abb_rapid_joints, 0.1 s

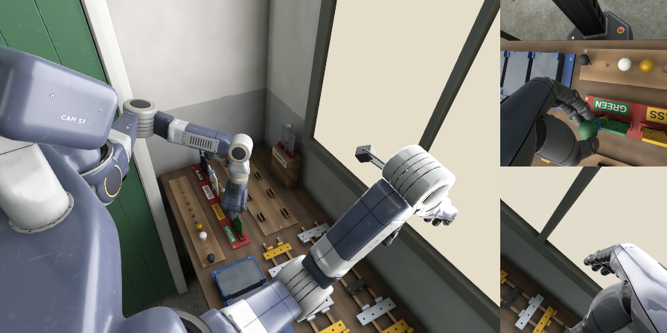R joints -10 68 15 87 -15 -115 -11, 582 -199 1259, 0 0 -100, 100 0 0, 96, tips 15 -12 123, 21 106 124, 4 106 125, -13 107 122, -28 104 102. L joints 50 81 -102 91 93 -81 -105, 437 240 992, 34 23 -91, 75 52 41, 19, tips 16 -29 124, 24 -63 126, 6 -64 125, -10 -42 56, -22 -42 51. Torso joints 708. Base. Camera 111 -338 1749, 42 63 -66, 83 -55 0
T_ROB_R: MoveAbsJ [-10.0,67.6,14.5,86.9,-14.8,-114.9,-11.2], vmax, fine, tool0;
T_ROB_R: g_MoveTo 96.0;
T_ROB_R: Set_thumb [15.0,-12.1,123.1];
T_ROB_R: Set_index [21.1,105.7,124.2];
T_ROB_R: Set_middle [4.0,106.3,125.3];
T_ROB_R: Set_ring [-12.5,106.7,121.6];
T_ROB_R: Set_little [-28.1,104.4,102.2];
T_ROB_L: MoveAbsJ [50.3,81.0,-102.0,90.9,93.3,-81.4,-105.3], vmax, fine, tool0;
T_ROB_L: g_MoveTo 19.4;
T_ROB_L: Set_thumb [16.0,-29.1,124.4];
T_ROB_L: Set_index [24.3,-63.0,125.5];
T_ROB_L: Set_middle [6.4,-64.0,125.0];
T_ROB_L: Set_ring [-9.9,-42.4,56.1];
T_ROB_L: Set_little [-21.8,-41.6,51.1];
Set_torso [708.4];
Set_base [0.0,0.0,0.0];

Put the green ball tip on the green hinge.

T_ROB_R: Set_thumb [14.9,-12.0,123.1];
T_ROB_L: MoveAbsJ [50.7,80.4,-101.5,90.8,93.0,-80.6,-99.3], vmax, fine, tool0;
T_ROB_L: g_MoveTo 22.4;
T_ROB_L: Set_thumb [16.0,-27.1,124.4];
T_ROB_L: Set_index [24.3,-65.0,125.5];
T_ROB_L: Set_middle [6.4,-66.0,125.0];
T_ROB_L: Set_ring [-10.0,-42.7,56.0];
T_ROB_L: Set_little [-21.4,-41.6,51.0];
Set_base [0.1,0.0,0.0];
